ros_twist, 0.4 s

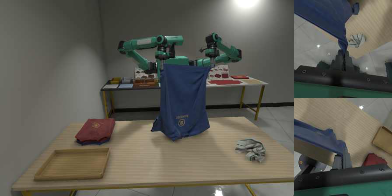R 590 -155 593, 34 1 -94, 60 -77 21, 3. L 583 228 595, 35 1 -94, -47 87 -17, 4. Base. Camera 1772 -289 797, -94 1 -35, 2 100 -3

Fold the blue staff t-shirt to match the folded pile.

right_twist: {linear: {x: 0.000, y: 0.000, z: 0.089}, angular: {x: 0.00, y: 0.00, z: 0.00}}
right_gripper: {position: 0.000}
left_twist: {linear: {x: 0.000, y: 0.000, z: 0.088}, angular: {x: 0.00, y: 0.00, z: 0.00}}
left_gripper: {position: 0.005}
cmd_vel: {linear: {x: 0.000, y: 0.000}, angular: {z: 0.000}}
